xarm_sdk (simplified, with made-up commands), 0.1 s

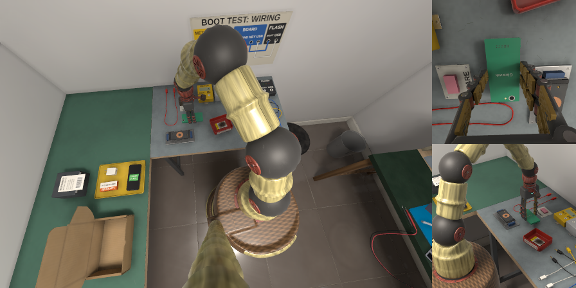R 575 189 54, 0 0 -100, -99 13 0, 58. Camera 36 180 878, 37 -10 -92, -24 -97 0
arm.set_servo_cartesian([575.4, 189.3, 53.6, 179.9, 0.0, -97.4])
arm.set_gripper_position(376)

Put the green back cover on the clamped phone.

arm.set_servo_cartesian([551.4, 214.7, 75.1, 179.7, -0.1, -97.4])
arm.set_gripper_position(296)
